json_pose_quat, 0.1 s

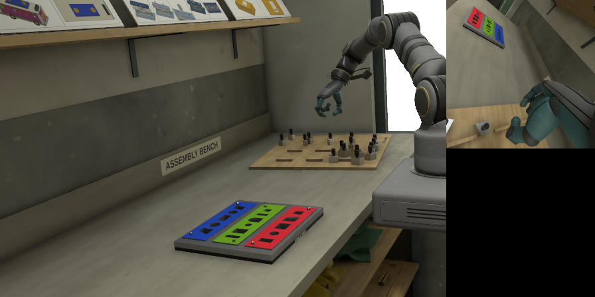R 441 -317 153, 1 2 -100, 64 77 3, 12, tips 14 22 90, 14 58 91, 5 36 62. Base. Camera -129 1218 433, 52 -83 -21, -85 -51 -10
{"arm": {"position": [0.441, -0.317, 0.153], "rotation": [0.002, 0.339, 0.941, 0.013], "gripper": 0.012, "thumb": [0.014, 0.022, 0.090], "index": [0.014, 0.058, 0.091], "middle": [0.005, 0.036, 0.062]}, "base": [0.000, 0.000, 0.000]}

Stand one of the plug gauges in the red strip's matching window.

{"arm": {"position": [0.441, -0.317, 0.151], "thumb": [0.014, 0.023, 0.090], "middle": [0.005, 0.037, 0.062]}}
